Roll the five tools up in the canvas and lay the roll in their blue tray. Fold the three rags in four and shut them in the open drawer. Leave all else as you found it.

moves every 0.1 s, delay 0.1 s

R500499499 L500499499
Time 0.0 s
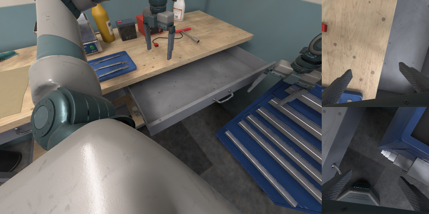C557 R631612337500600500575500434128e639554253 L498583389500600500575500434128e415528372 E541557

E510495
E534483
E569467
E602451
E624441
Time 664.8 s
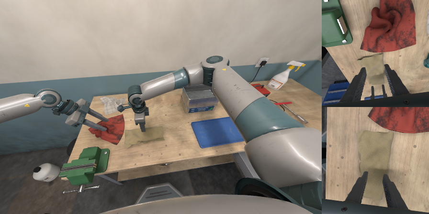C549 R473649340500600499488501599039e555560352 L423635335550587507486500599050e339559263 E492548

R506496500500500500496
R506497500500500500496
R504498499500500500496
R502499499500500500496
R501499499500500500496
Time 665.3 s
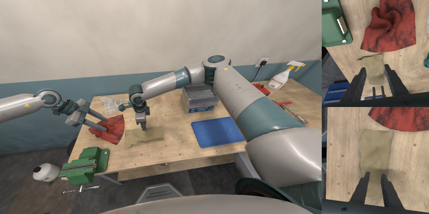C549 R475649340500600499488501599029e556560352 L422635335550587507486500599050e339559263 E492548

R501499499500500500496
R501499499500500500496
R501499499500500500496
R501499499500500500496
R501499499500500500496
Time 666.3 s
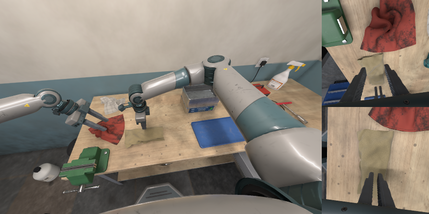C549 R475649340501600499488501599011e556560352 L423635335550587507486500599050e339559263 E492548

R502499499501500501497
hold
R504500498500500500526 L504501497500500502493
R511501494500500500500 L510506494499500505500
R518502491500499500510 L517511490499500509493
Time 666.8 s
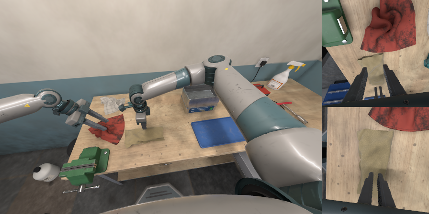C549 R475649340500600499488501599025e557560352 L423635335549587507486500599043e339559263 E492548

R525502488 L523516488498500512500
R530503487500499500497 L527518486498500515493
R532503485500499500500 L528520484498500516500
R533505485500499500497 L528522483498500516493
R531505485 L528523483498500516500
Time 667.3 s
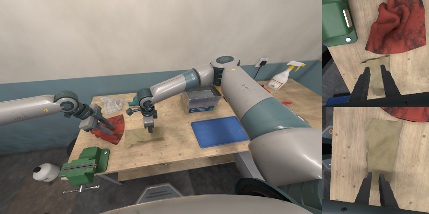C549 R486650335500600500487500599016e565560352 L432643330532595504486500599022e344560275 E492548

R530508486500499500496 L527524483498500515494
R528510488 L525524483498500514500
R527515490500500500497 L524526482498500513494e536511546
R526519491e521510496 L523527482498500513500
R524521491 L522527483499500512497
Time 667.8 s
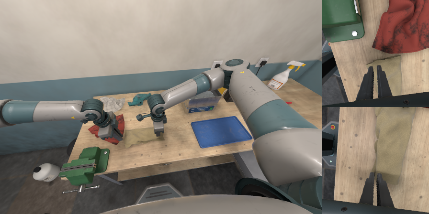C549 R497655330500600500486500599008e575563350 L442653323512599501485500599010e355563293 E492548

R521520492 L519523485499500510500
R515515494 L514517489499500507500
R509508496
R503503498500500500503
R501500498500500500503 L500500498
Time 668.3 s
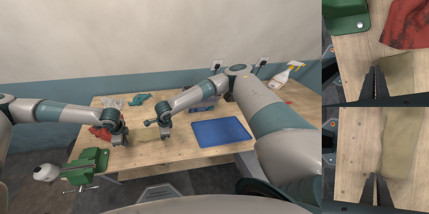C549 R503662328500600500486500599008e581567349 L448662318500600500485500599003e368569306 E492548

R500500499500500500496
hold
hold
R501499499
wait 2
R500505499 L500505499
R501511499 L500511499
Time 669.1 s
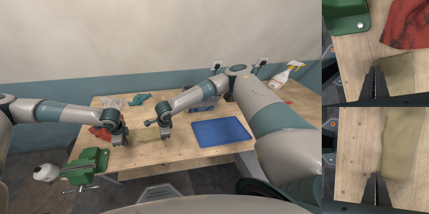C549 R504662328500600500486500599004e581567349 L448662318500600500485500599003e368569306 E492548

R501517498 L500517499
R501519499 L500519499
R500519498 L500519499
R500516498 L499516499
R500510499 L500510499
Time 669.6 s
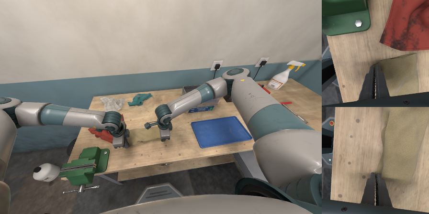C549 R504668328500600500486500599004e581572348 L448668318500600500485501599003e368573306 E492548

L500505498
hold
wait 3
R501500499 L500500500
R501501499 L500501499
R501502499 L500502499
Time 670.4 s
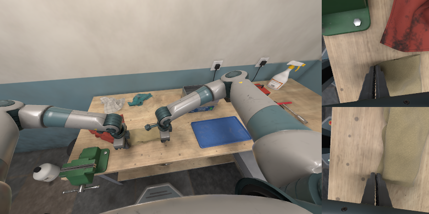C549 R504671328500600500486500599004e581574348 L448671318500600500485500599003e369575305 E492548

R500503499 L501502499
L501502499
R500502498 L501502499
R501502495 L500502497
R502502492 L501502495
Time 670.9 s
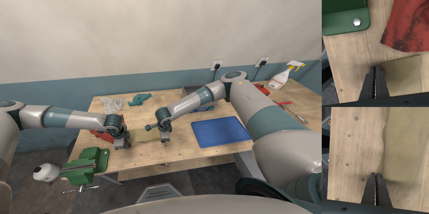C549 R504672328500600500486500599004e581575348 L448672318500600500485500599003e369576305 E492548

R503502489 L501501492
R504502488 L501501491
R505501487 L500502490
R505501486 L500502490
R504501486 L500501490
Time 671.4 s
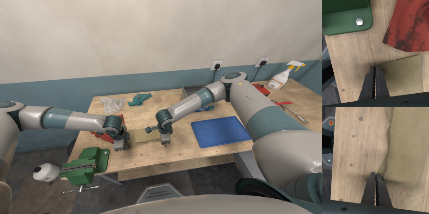C549 R504672325500600500486500599004e581576348 L448672317500600500485500599004e368577305 E492548

R504501487 L500501490
R504502487 L500502490
R504502487 L500502490
R504501487 L501502490
R504502487 L501501490
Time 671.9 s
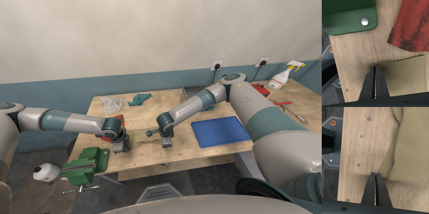C549 R506672320500600500486500599004e581577347 L448672313501600500485500599004e368577304 E492548

R504502487 L500501490
R504501488 L500502491
R503501490 L500502493
hold
hold
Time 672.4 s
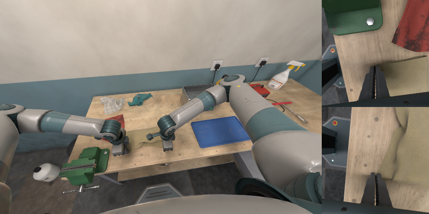C549 R507672316500600500486500599004e581578347 L448672311500600500485500599004e367578304 E492548

hold
hold
hold
R501494500500500500512 L500494498500500501512
R501487501500500500524 L500487499500500501524
R500480504 L500480502
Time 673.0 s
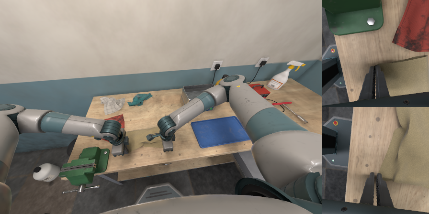C549 R507672315500600500486500599016e581578347 L448671310500600500485500599013e367578304 E492548

R499478506500500500511 L501478504500500500511
R497478510 L501478505
R495479514500500500511 L502480507499501500512
R495482515 L502482508
R496486513 L502486506
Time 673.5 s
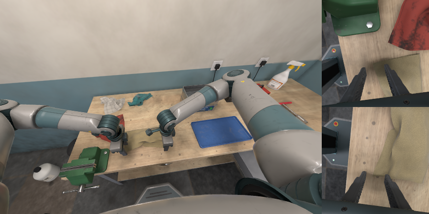C549 R506663319500600500486500599050e582572348 L448663312500600500486500599051e367573304 E492548

R497491508 L502491504500500500500
R498495504
hold
hold
R501499499
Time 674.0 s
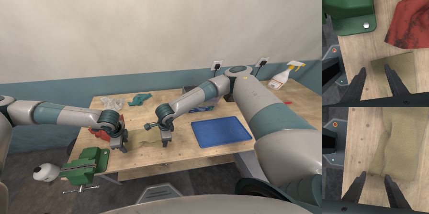C549 R505660322500600500486500599050e582569348 L448660314500600500486500599051e367570305 E492548

hold
R501501500 L500501500500500500497
R501506501 L499505503
R502510502500500500497 L499510505e501502501
R502514503 L498514507
R502516504 L499515507
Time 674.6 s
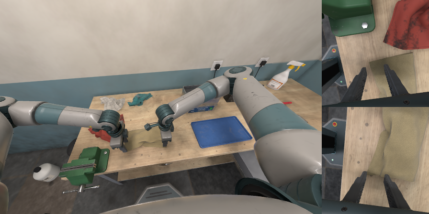C549 R505662323500600500486500599047e582569348 L448662315500600499486501599048e367571305 E492548

R502517503 L499516505
R501517501 L500517503
R501516500 L500517501
R500514499 L501514500
hold
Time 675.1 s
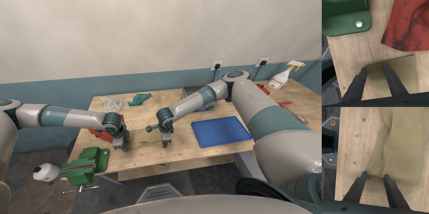C549 R505669324500600500486500599047e582574347 L447669317500600499486501599048e368574305 E492548

hold
R501500499
hold
hold
hold
hold
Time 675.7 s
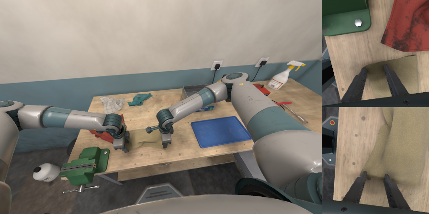C549 R505670324500600500486500599047e582576347 L448670318500600500486500599047e368576305 E492548

R500500499 L500501499
R500502499
R500503499 L500502499
R501503499
R501503500
R501503500500500500493 L500502498500500500495
R501502499 L500502497
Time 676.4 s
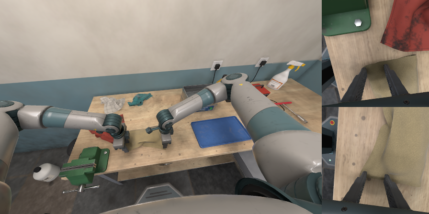C549 R505671324500600500486500599047e582576347 L448670318500600500486500599047e368576305 E492548

R501501497500500500495 L500502496499500501494
R501501496 L501501496499500501495
R501502495500500499496 L501501495499500501493
R502502495 L501501495
R502502494499500500495 L501501495500500500497
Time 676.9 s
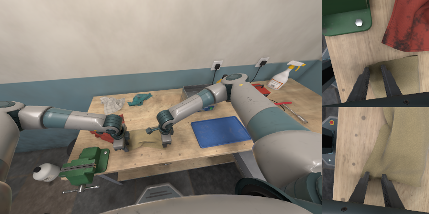C549 R505672324500600501486499599033e582577347 L448671317500600500486500599032e368576305 E492548

R502502494499500500500 L501501496
R501502494499500500497 L501502496500500500496
R501502494 L501502496
R501502494500500500495 L501503496500500500495
R502502494 L501503495
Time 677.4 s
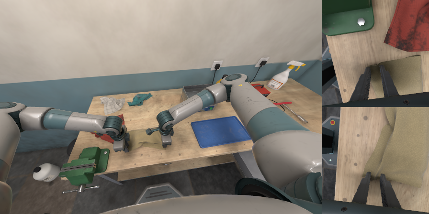C549 R505672323500600500486500599025e582577347 L448671315500600500486500599025e368577305 E492548

R502502495500500500496 L501503496500500500496
R502503495 L501502495
R502503495500500499495 L501502495500500500494
R502502495 L501502495
R501502495500500500497 L500503495499499500497
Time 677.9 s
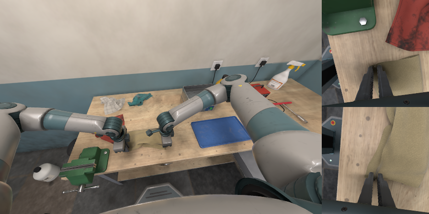C549 R506672321499600500486500599012e582578347 L448672315500600500486500599012e368578305 E492548

R501502494 L500502494
R501503495499500500495 L500502494499500500495
L501502495500500500495
R501502497
R501502497
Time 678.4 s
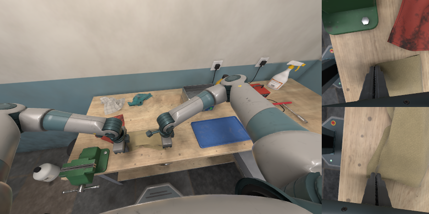C549 R506672320499600500486500599003e582578347 L448671313500600500486500599002e368578304 E492548

L500503498499500500500
hold
L500502498
hold
hold
hold
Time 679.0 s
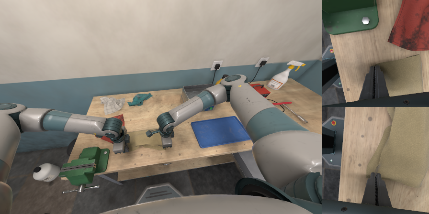C549 R506672320500600500486500599003e582578347 L448671313500600500486500599002e368578304 E492548

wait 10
L500503498
hold
R501503498 L500502498
hold
R501502498
hold
hold
hold
hold
hold
L500503498
hold
R501503498 L500502498
hold
R501502498
hold
hold
hold
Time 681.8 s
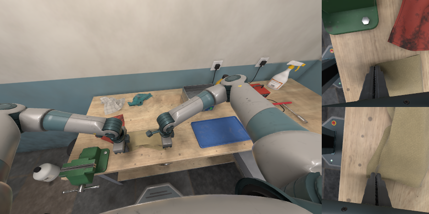C549 R506672320500600500486500599003e582578347 L448671313500600500486500599002e368578304 E492548

hold
hold
L500503498
hold
R501503498 L500502498
hold
R501502498
hold
hold
L500503498
hold
L500502498
hold
R501503498
hold
R501502498
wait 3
R501498498 L499498498499500500500
R501493499498500499500 L499494499498500500500
R501488501497500499500 L498488501497500500500
R500483502497500499500 L499484503496500500500
R500481503496500499500 L499481503496500500500
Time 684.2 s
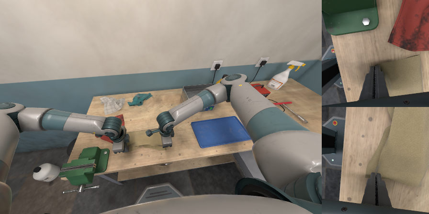C549 R506671320500600499486501599003e582577347 L448671313500600499486501599002e368577304 E492548

R500481503496500499500 L499481503495500499500
R501481505495500499500 L499482504495500499500
R500482506495500499500 L499483506494500499500
R499483508494500499500 L499483508494500499500
R498483510493500499500 L499482510493500499500
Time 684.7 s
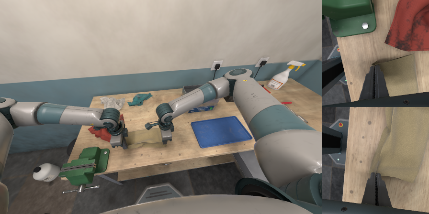C549 R506663322502600492486508599003e583571348 L447663315501600492486508599002e367572305 E492548

R498484511493500499500 L499483510493500499500
R499485511493500499500 L499484510493500499500
R499487510494500499500 L500487509494500499500
R499489508495500500500 L500490506495500500500
R500493504 L500493503
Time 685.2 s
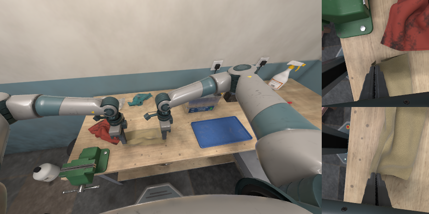C549 R505656327503598483486518597003e584567348 L447656319503598482486518597002e367567306 E492548

R500496501498500500500 L500496501498500500500
hold
hold
hold
hold
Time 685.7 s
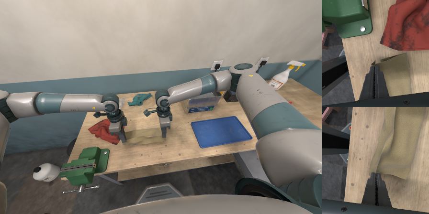C549 R505654328503598479486521597003e584566348 L446655320503598479486521597002e368566306 E492548

R501500499
hold
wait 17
R500495503 L500495503501500500500e502495502
R500490508501500500500 L499490508e503492503
R499485514 L498485513502500501500e501487503
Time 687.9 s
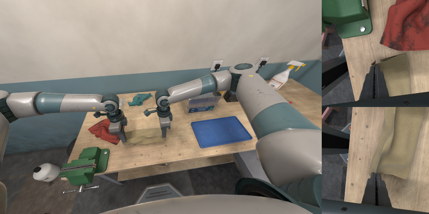C549 R505654328503598479486521597003e584566348 L446654321503598479486521597002e368566306 E492548

R498483518502500500500 L497483516
R498481520502500500500 L497482518502500501500
R498482521502500500500 L497481519
R498484521502500500500e499488501 L497484520502500500500
R497487522e498490501 L497487520
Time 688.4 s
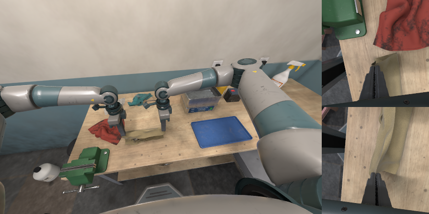C549 R504647336503598482486519597003e584561348 L445648328502598481486519597002e368561307 E492548

R497489523502500500500e496491502 L497489521502500500500
R497492523502500500500e497495501 L497491522
R498493524e497496501 L497493523502500500500
R497492524502500501500e496495501 L497493525
R497495524 L497495524502500501500
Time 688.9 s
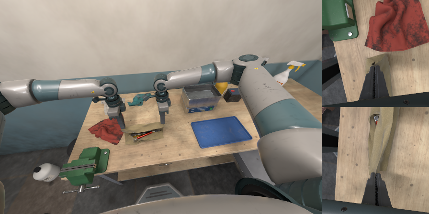C549 R503644346503599484486516598003e583558349 L444644338502599483486517598002e369558308 E492548

R497496524502500501500 L496496524502500501500
R497497524502500500500 L496496524
R497499523502500500500 L496498524502500500500
R497501523503500500500 L497501524503500500500
R497504524 L497504524
